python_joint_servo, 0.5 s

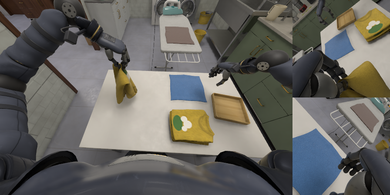R joints 65 84 -67 112 76 -54 19, 504 -389 183, 0 0 -100, 98 21 0, 50, tips 15 14 124, 21 79 126, 4 79 125, -13 80 121, -28 82 109. L joints 80 45 -59 103 106 -82 -28, 480 118 293, 0 1 -100, -5 100 1, 0, tips 17 -43 122, 22 -57 126, 3 -56 125, -13 -51 122, -27 -53 109. Torso joints 695. Base. Head 0 57. Camera 120 0 592, 54 0 -84, 0 -100 0
right.servo_j([1.137, 1.468, -1.162, 1.956, 1.328, -0.942, 0.329])
right.gripper.move(0.050)
right.move_thumb(0.015, 0.014, 0.124)
right.move_index(0.021, 0.079, 0.126)
right.move_middle(0.004, 0.079, 0.125)
right.move_ring(-0.013, 0.080, 0.121)
right.move_little(-0.028, 0.082, 0.109)
left.servo_j([1.390, 0.780, -1.031, 1.802, 1.848, -1.437, -0.493])
left.gripper.move(0.000)
left.move_thumb(0.017, -0.043, 0.122)
left.move_index(0.022, -0.057, 0.126)
left.move_middle(0.003, -0.056, 0.125)
left.move_ring(-0.013, -0.051, 0.122)
left.move_little(-0.027, -0.053, 0.109)
torso.move(0.695)
base.move(0.000, 0.000, 0.000)
head.move(0.001, 0.999)

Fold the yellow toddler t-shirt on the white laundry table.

right.servo_j([1.136, 1.473, -1.161, 1.956, 1.332, -0.941, 0.325])
right.move_little(-0.028, 0.081, 0.109)
left.servo_j([1.392, 0.776, -1.031, 1.800, 1.846, -1.437, -0.490])
left.move_thumb(0.018, -0.065, 0.111)
left.move_index(0.020, -0.041, 0.118)
left.move_middle(0.004, -0.049, 0.122)
left.move_ring(-0.013, -0.052, 0.122)
base.move(0.000, 0.000, -0.139)
head.move(-0.002, 0.999)
